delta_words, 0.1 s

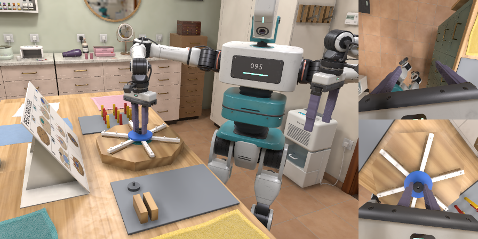R -137 478 1030, 0 100 1, -85 0 52, 33. L 468 335 833, 0 100 0, -76 0 -65, 115. Base. Camera 1442, 2 38 92, 100 -5 0

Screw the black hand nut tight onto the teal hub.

R left 1 cw 8 close 33 L right 0 B500500500
